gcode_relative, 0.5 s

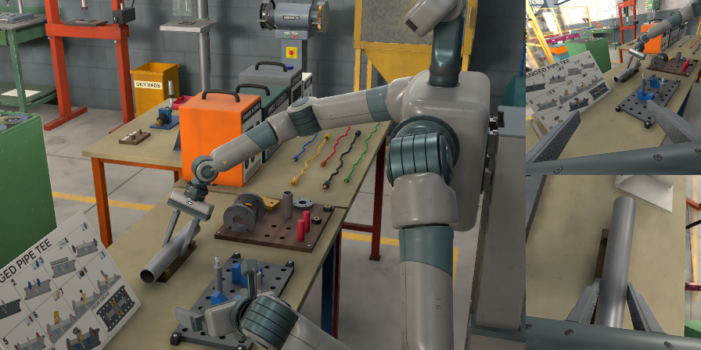R 792 -143 27, 29 34 -90, 95 -1 31, 48. L 428 425 261, 65 -65 -41, -71 -71 0, 128. Base. Camera -8 1430 986, 29 -88 -38, -95 -31 -1

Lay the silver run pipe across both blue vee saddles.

T1 G91 G1 X-14.9 Y7.5 Z72.2 A0.3 B0.8 C0.0 S37.7
T2 G91 G1 X0.1 Y-0.1 Z0.0
